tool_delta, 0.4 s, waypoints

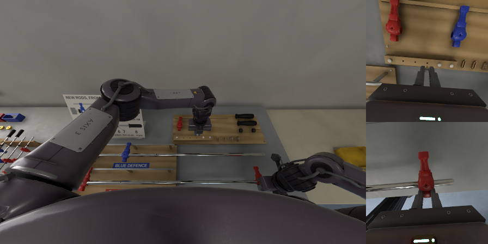R 357 628 69, 0 100 -3, 100 0 1, 19. L 81 632 346, 0 100 0, 100 0 0, 12. Base. Head 0 56. Camera 712, 0 83 56, 100 0 0

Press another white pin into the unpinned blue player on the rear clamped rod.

R500397500500501500492 L487457438500500500488 B500500500 E500500
